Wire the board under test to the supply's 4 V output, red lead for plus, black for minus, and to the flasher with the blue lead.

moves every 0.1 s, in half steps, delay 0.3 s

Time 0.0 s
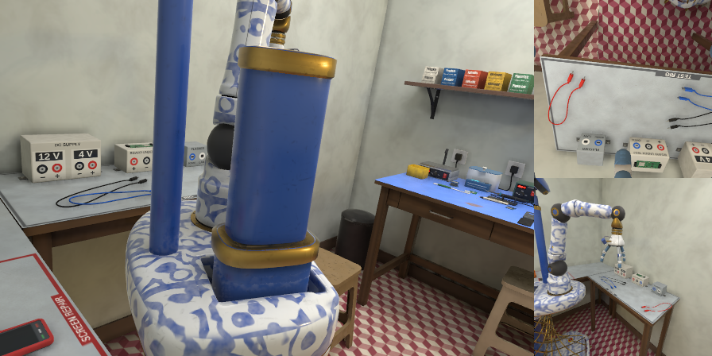C515 R506513548500600501407501464142t500418647i571541647m429541647e494454467

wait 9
R496502501500502500500
R473516501500508500500t500506500i495497500m505497500
R446532500500516500500t500512500i490494500m510494500
R425544501502524501500t500511500i490494500m510494500
R415548502502530499500t500509499i491495499m509495499
R408552503502536499500t500506500i491495500m509495500
R408554503504540501500t500505500i490495500m510495500
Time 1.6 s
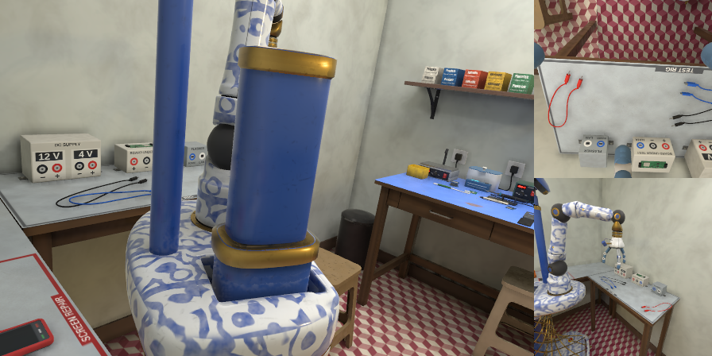C515 R501516548500600501405501470135t500425647i565538647m435538647e493454466

R408554503504544501500t500506500i490494500m510494500
R408552503504548499500t500507500i490494500m510494500
R410552503504550499500t500508500i490494500m510494500
R410554503504552499500t500508500i490494499m510494499
R410554503502552499500t500508500i490494494m510494494
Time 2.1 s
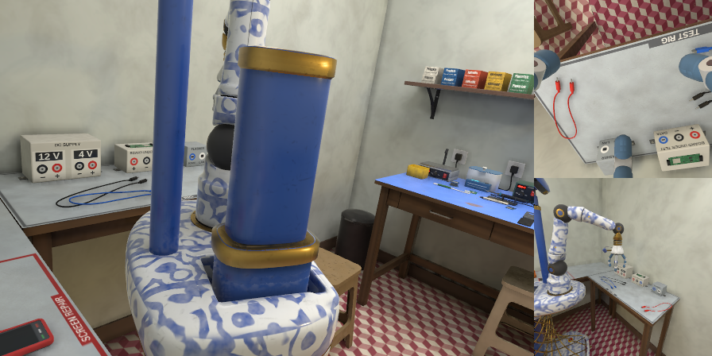C515 R475531549502600503400502507100t500438647i549528647m451528647e490454468

R408554503502554499500t500508500i490494490m510494490
R408554503504556499500t500508500i489494488m511494488
R410554503504556499500t500511495i490494491m510494491
R410554503502556499500t500512491i490495495m510495495
R410554503502556499500t500512488i491495498m509495498
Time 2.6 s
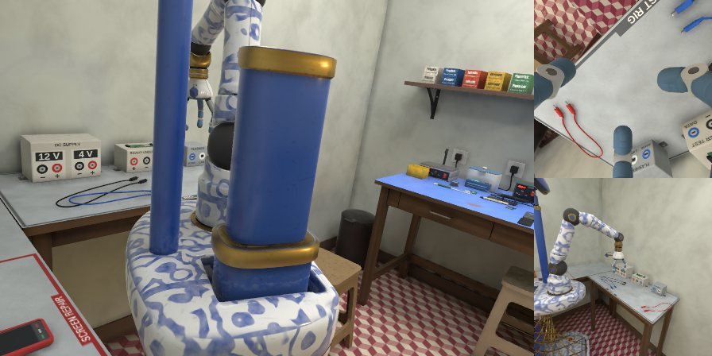C515 R451546550506600504415503552067t500450647i532518639m468518639e485457478

R410556503503554497500t500512491i491495500m509495500
R412556504503552497500t500509494i496497500m504497500
R410556503502552499500t500507498i496497500m504497500
R412556504502550499500t500505499
R412556504501546498500t500505500i498499500m502499500
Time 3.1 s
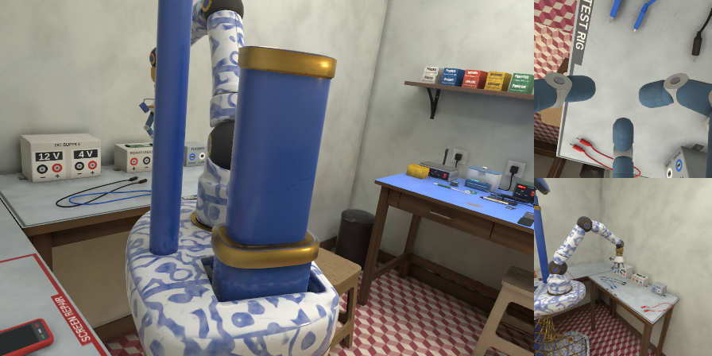C515 R427560551511599502450503586032t500470634i518511633m482511633e473465492

R412556506501542498500t500506500
R414558506501540498500t500506500
R416560505502536499500t500501500m501500500
R418560505502528501500t500502498i495497497m505497497
R426558505502522501500t500502500i499500500m500501500
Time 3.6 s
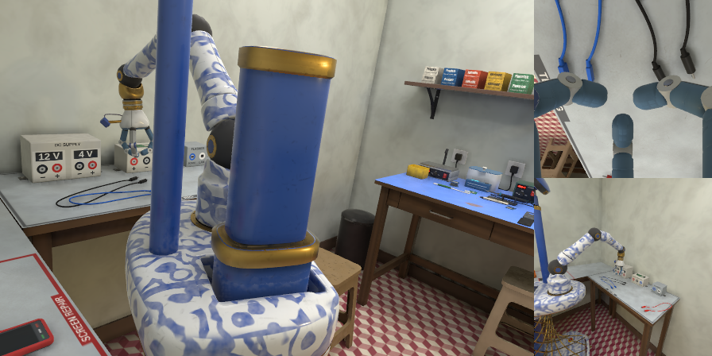C515 R404575552514599498490504599022t500479633i515509633m485509633e454480503

R441552503t500503499i497498498m503499498
R460542502499504502500t500501501i502501501m498501501
R479524503
hold
hold
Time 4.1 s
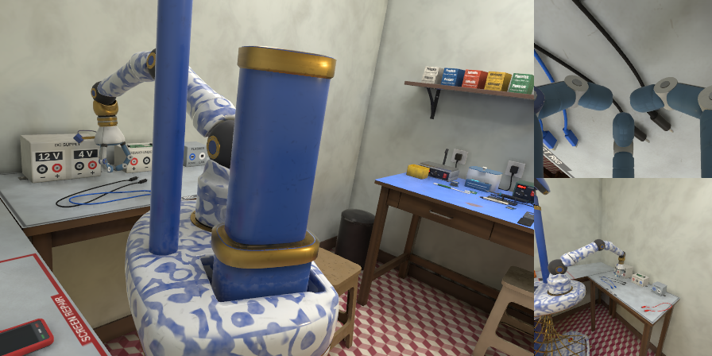C515 R385590552514599496509503600016t500482632i513507631m487508631e437501507

hold
hold
hold
R501498502
hold
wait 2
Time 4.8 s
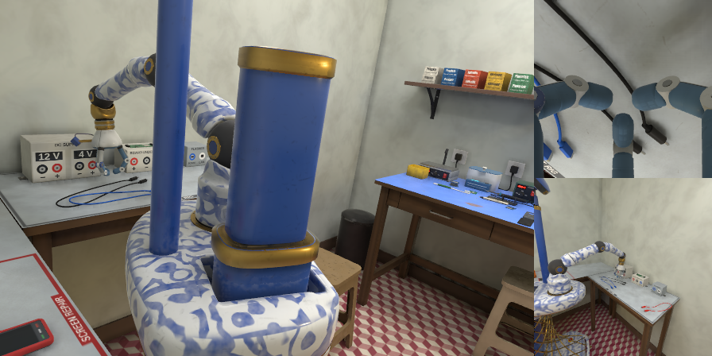C515 R383593553513599495510503599018t500482633i515508632m485508632e435504507

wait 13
R519504513502506501500
R538510529502512501500
R547514539501514498500e527504524
R544518537501514498500
R535522530500510500500
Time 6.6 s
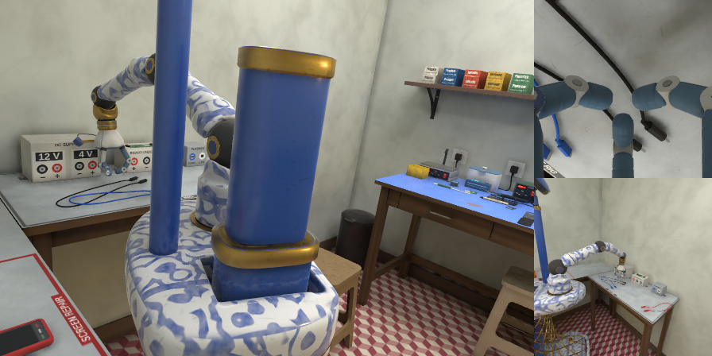C515 R386593555513599496512502599018t500482633i515508632m485508632e436504508

R525524521502506501500
R514526510
R505522503
R500512500
hold
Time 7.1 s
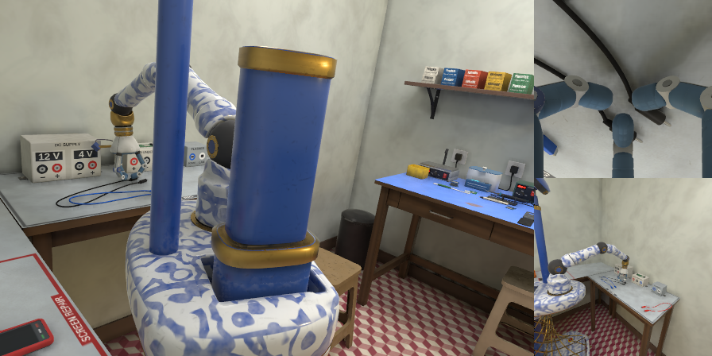C515 R395599563513599495521502598018t500482633i515508632m485508632e441505513

R501500498
Ri501501501
hold
hold
R500502500i501501501
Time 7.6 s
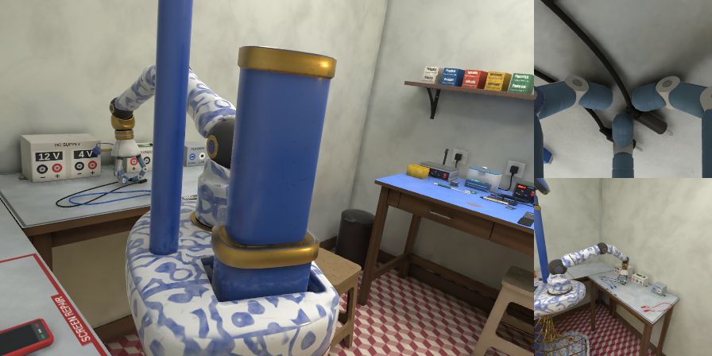C515 R395601563513599495521502598018t500482633i514508632m485508632e441507513

R500504500i502501501
hold
R500504500
Ri502501502
Ri503501503
Rt500503500i500500502m502499500
R501502502t500505500i498498502m504498501
R503502505498502499500t500505500i497498501m504498500
Rt500505500i497498501m504497500
Rt500504500i496499501m505497500
Rt500504500i496499501
Rt500505500i496499501m500500499
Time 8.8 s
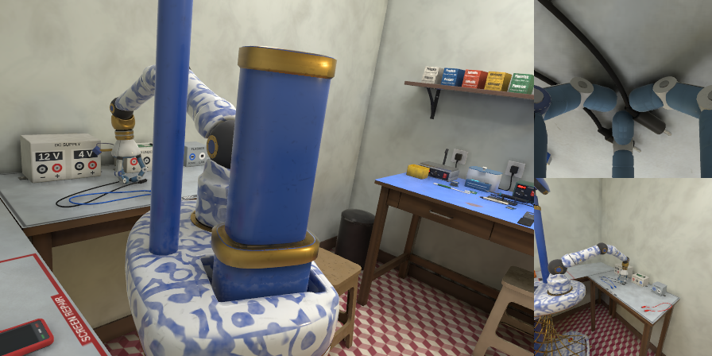C515 R395601563513599495522502598011t500487633i512506632m488507633e441507514

Rt500505500i500501500
Rt500506499m500500499
Rt500502498i498499499m504498498
Rt500503497i494496497m507497496
Rt500505495i491494495m510495494
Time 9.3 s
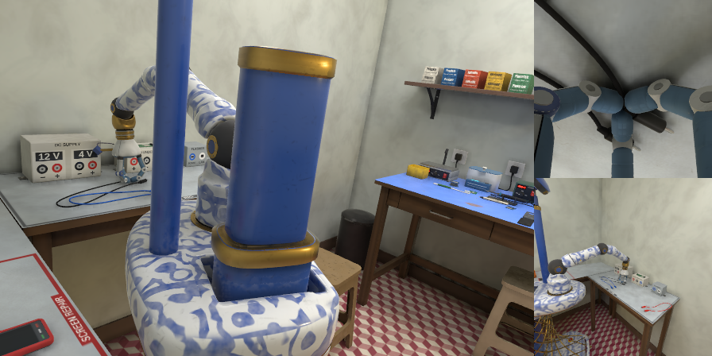C515 R395601563513599495522502597005t500492634i509505633m489506633e441507514

Ri491494494
hold
R500498500
R500492500
R499484498
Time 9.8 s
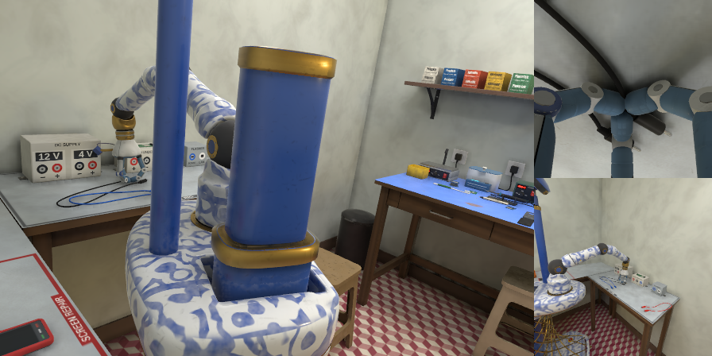C515 R396601563513599495522502597002t500493632i508505632m491504632e441508514

R492472490
R485464479
R481458470
R481458470
R487472480
